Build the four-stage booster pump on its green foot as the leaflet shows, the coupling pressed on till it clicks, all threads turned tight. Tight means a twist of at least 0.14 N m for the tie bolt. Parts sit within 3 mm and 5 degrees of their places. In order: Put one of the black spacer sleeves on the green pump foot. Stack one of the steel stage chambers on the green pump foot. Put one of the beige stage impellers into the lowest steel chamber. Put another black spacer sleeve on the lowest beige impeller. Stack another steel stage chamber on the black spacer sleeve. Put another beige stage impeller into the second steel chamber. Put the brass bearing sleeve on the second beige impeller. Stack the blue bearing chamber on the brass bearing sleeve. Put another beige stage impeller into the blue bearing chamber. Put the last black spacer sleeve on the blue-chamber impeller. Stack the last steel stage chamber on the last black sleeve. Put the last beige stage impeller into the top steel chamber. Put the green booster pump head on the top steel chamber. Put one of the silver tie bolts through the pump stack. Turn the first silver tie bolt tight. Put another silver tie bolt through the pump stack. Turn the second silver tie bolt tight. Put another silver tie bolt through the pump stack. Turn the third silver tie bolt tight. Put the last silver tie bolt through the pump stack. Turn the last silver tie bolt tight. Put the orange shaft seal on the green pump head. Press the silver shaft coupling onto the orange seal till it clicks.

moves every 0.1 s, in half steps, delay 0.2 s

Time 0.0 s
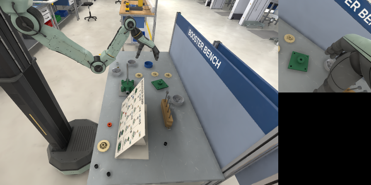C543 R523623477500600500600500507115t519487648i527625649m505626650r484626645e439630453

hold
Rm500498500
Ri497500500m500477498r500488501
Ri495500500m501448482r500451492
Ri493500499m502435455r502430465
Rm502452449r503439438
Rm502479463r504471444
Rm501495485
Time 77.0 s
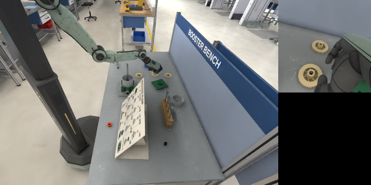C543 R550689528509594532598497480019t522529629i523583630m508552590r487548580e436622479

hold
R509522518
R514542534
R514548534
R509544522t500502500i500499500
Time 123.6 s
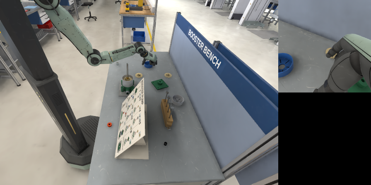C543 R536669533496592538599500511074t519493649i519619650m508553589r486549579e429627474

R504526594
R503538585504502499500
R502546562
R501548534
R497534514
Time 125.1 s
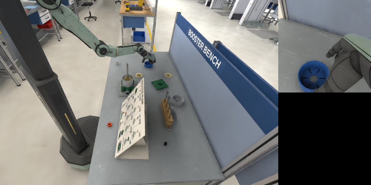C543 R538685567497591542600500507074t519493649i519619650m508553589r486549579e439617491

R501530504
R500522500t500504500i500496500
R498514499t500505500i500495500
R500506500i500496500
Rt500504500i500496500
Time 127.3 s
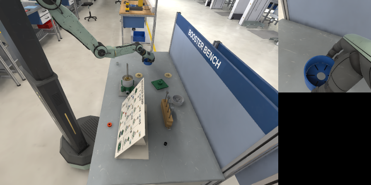C543 R534680563497591542600500507057t519504649i519608650m508553578r486550570e435620488

R466444425502498501500
R463442422
R464440420499496502500
R465442421
R465442421
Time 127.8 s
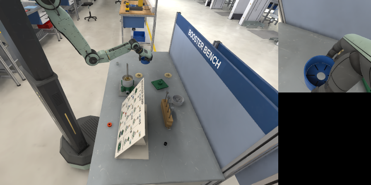C543 R526665544497591542600499508058t519504649i519608650m508554576r486551568e422629476

R463442422500498500500
R463440422
R464442420499498502500
R465442421
R465442421499496502500t503526499r500501499
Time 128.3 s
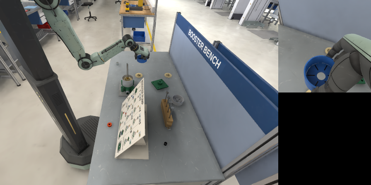C543 R517651524497591542600499509058t519504649i519608650m508554576r486551568e413633467

R465442421
R464442420
R461442421499498502500
R457446422499496502500
R450454424
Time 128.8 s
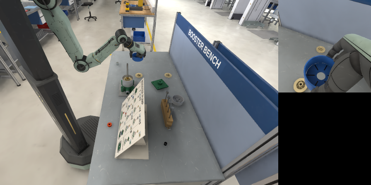C543 R506634500496591542599499511058t520504649i519608650m508554576r486552567e409634461

R443464426499496502500
R437478430499494502500
R445494439499494502500
R465510459
R486516478
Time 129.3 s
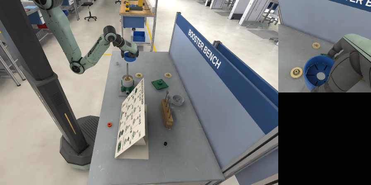C543 R491625480494591542599499515058t520504649i519608650m508554576r486552567e405635457

R497512491
hold
hold
hold
R500504500
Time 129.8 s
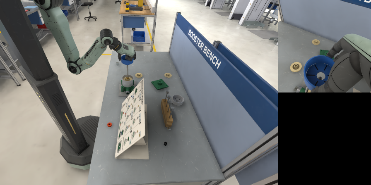C543 R488627475493591541599500516058t520504649i519608650m508554576r486552567e401635456

R502512501
R500520500
R500522500
R498526499
R500532500
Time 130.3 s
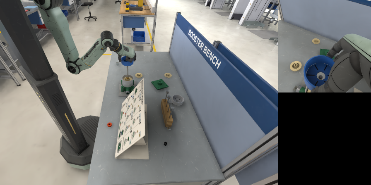C543 R488631476493591541599500516058t520504649i519608650m508554576r486552567e399635457

R500548500
R500562500
R498570499
R498570499501500498500
R498570499
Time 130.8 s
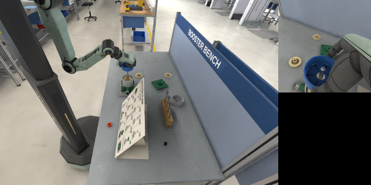C543 R488644476493591541599501516058t520504649i519608650m508554576r486552567e391636458

R500568500
R500558500
R500544500
R498530499
R498518499
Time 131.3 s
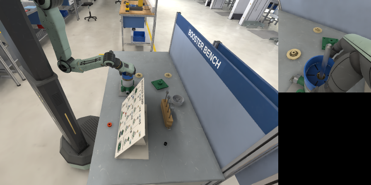C543 R488661476493591542599500516058t520504649i519608650m508554576r486552567e382636460

R501506498
hold
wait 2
R500500500t500522500i502476500
Rt500516501i501487502m500500502r500500501
Rt500501502i501502502m500499506r500498504
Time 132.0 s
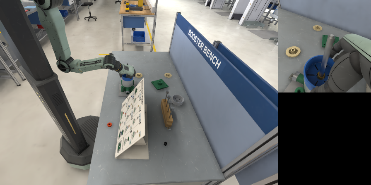C543 R488666475494591542599500516058t520504649i519608650m508554576r486552567e381635461

Rt500492501i500510500m500498509r500499506
Rt500484498i500515497m500499510r500497510
R499502502t500485497m499500507r500498508
Rm499501505r500499506
Rr500500503
Rm500500501
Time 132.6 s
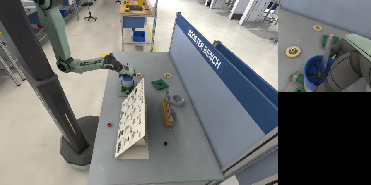C543 R488666475494591542599500516076t520491649i519620650m508552587r486549577e381635461

R500490500
R500474500
R501448496t500503501i500498500
R503418492t500506501i500494500
R501402490t500509501i500492500
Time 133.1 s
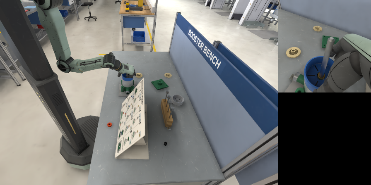C543 R488663476494591542599500516080t520487648i520621650m508553589r486549580e381636461

R502398488t500510500i500493499
R507400498499502502500t500510500i500493499
R516408520499504502500t500511500i500492500
R526432547498508499500t500511500i500490496
R536468569496512499500t500510496i500489490
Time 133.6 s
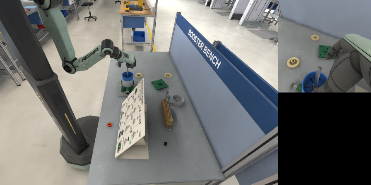C543 R489638474494591541599499515062t520500649i520609650m508552589r486549580e393636458

R538498580494514498500t500510489i501490485
R539524585494514498500t501510484i502491484
R537548578497512497500i502491490
R530572563497510497500t501506490i501495496
R523588550497510497500t501506494i500497499
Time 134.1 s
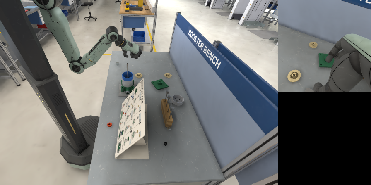C543 R498631492499593537600499504036t521517639i521592635m508552589r486549580e402635460

R519594542499508497500i501496500
R518596540499508497500
R518598540499508497500t500502500
R520596541497508497500t500503500
R521596539496508499500t500502500i500498499r500500499
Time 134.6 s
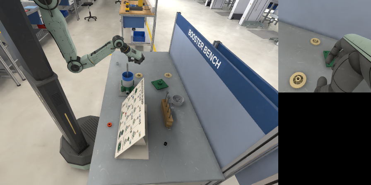C543 R505654506503594535600498496024t522525628i523584631m508552589r486549580e396636461

R517596537498506499500t501500500i499500500r501500500
R514594534499506497500t500501500
R510584527t500502500i500501500
R504568518
R501550509r499500500
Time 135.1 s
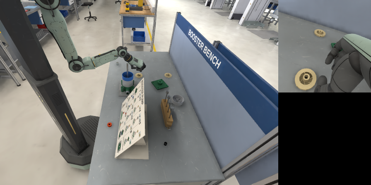C543 R510679517506594532599497490021t522528629i523582630m508552589r487549580e398635463

R499526502
hold
hold
R500500500
hold
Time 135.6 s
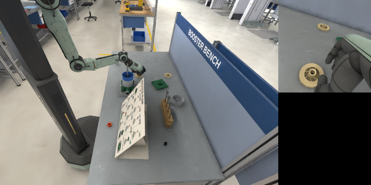C543 R511690520507594532599496489019t522530628i523583630m508552589r486548580e399635463

R502508507
R507528523
R510544533
R509546530
R504540518t500502500i500498500
R501522509t500505500i500495500
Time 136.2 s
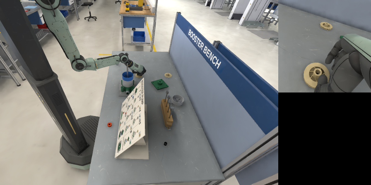C543 R512695524507594532599497489019t522530628i523583630m508552589r486548580e402635465

R499508502
R498502499i501495500
Ri501495500
R500502500t500501500
Rt500502500i500495500
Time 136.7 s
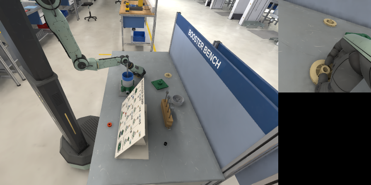C543 R513701527507594532599496489013t522534628i523579630m508552589r486548580e404634467

Rt500503500i500495500
Rt500504500i500501500
Rt499500500i500499499
Rt500504498i501495497m500500498r500500498
R500492500t500506497i501490496m500500496r500500496
